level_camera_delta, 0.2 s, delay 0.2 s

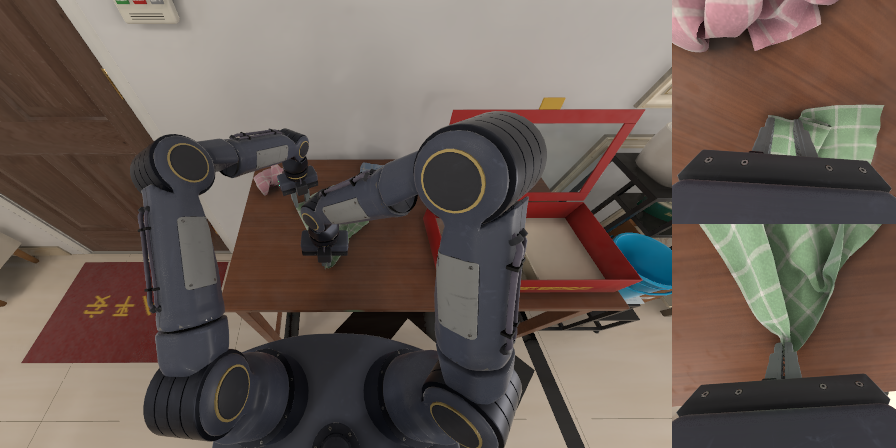R -27 623 319, 0 100 0, 100 0 0, 2. L -113 632 542, 0 100 0, 92 0 40, 27. Base. Head 0 54. Camera 650, 0 81 58, 100 0 0

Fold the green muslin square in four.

R500500500500500500499 L501504500500500500500 B500500500 E500500
